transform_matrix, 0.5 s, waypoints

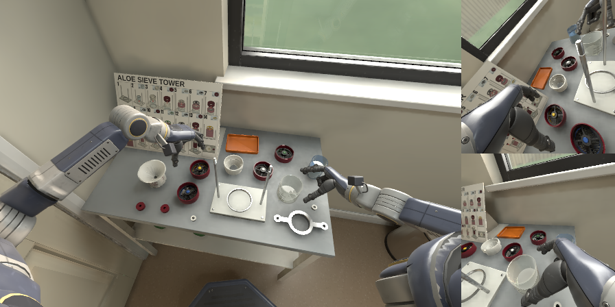R 424 -287 88, 18 68 -71, 97 -26 -1, 96, tips 15 -9 124, 24 102 126, 7 102 126, -10 41 66, -21 39 59. L 536 94 153, 0 -1 -100, -64 77 0, 92, tips 15 7 124, 24 -100 125, 6 -100 125, -10 -41 66, -21 -39 59. Base. Head -5 52. Camera 109 -8 683, 62 -5 -79, -9 -100 0
right matrix: 0.188 0.966 0.177 0.424 0.687 -0.258 0.679 -0.287 0.702 -0.006 -0.712 0.088; gripper: 0.096; thumb: 0.015 -0.009 0.124; index: 0.024 0.102 0.126; middle: 0.007 0.102 0.126; ring: -0.010 0.041 0.066; little: -0.021 0.039 0.059
left matrix: -0.765 -0.644 -0.002 0.536 -0.644 0.765 -0.007 0.094 0.006 -0.004 -1.000 0.153; gripper: 0.092; thumb: 0.015 0.007 0.124; index: 0.024 -0.100 0.125; middle: 0.006 -0.100 0.125; ring: -0.010 -0.041 0.066; little: -0.021 -0.039 0.059
base: 0.000 0.000 0.000
head: -0.089 0.900

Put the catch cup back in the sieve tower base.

right matrix: 0.151 0.981 0.125 0.426 0.793 -0.196 0.577 -0.281 0.590 0.012 -0.807 0.097; gripper: 0.090; thumb: 0.015 -0.002 0.126; index: 0.024 0.101 0.126; middle: 0.007 0.100 0.126; ring: -0.010 0.041 0.065; little: -0.021 0.039 0.058
left matrix: -0.765 -0.644 -0.002 0.536 -0.644 0.765 -0.008 0.094 0.007 -0.005 -1.000 0.153; index: 0.024 -0.101 0.125; little: -0.022 -0.039 0.058
